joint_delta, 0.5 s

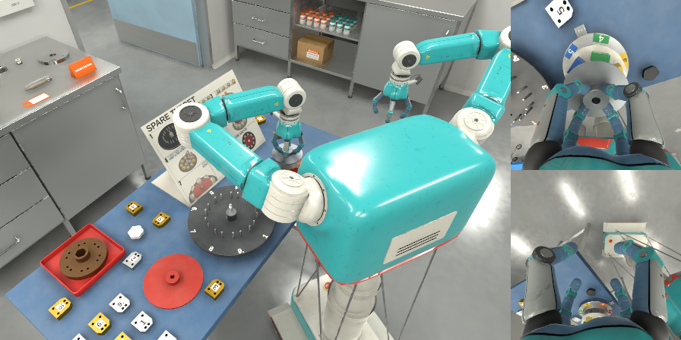R joints 110 86 -95 132 -69 80 108, 337 -286 169, 0 0 -100, -71 71 0, 71, tips 0 -42 123, 42 0 123, 0 42 123, -42 0 123. L joints 91 47 -67 123 -80 92 60, 339 110 141, 1 0 -100, 82 -57 1, 26, tips 0 20 122, 20 0 122, 0 -20 123, -20 0 122. Torso joints 409. Base. Camera -421 544 908, 66 -28 -70, -40 -91 -2

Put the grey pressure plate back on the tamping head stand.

Rt500500501i500500500m500500499r500500500 L474491477509460483506485t500474483i463500472m500537471r537500472 B500500500
